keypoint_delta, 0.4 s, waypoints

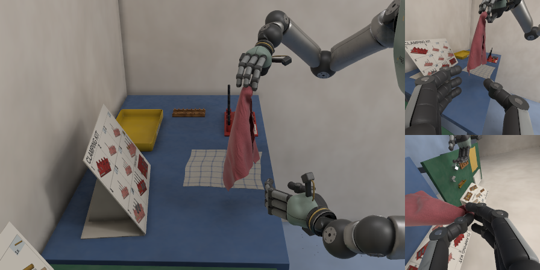R 119 431 1218, -37 38 -85, -15 -92 -35, 0, tips 0 -7 143, 23 -2 144, 0 9 148, -23 3 144. L 182 598 936, -36 9 93, 93 0 36, 40, tips 0 30 145, 23 -28 146, 0 -28 146, -23 -28 146. Base. Camera 1699, -1 43 90, 100 2 0

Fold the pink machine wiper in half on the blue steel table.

R500500500t500507497i500500500m500489496r500500500 Lt500500500i500500500m500501499r500500500 B500500500
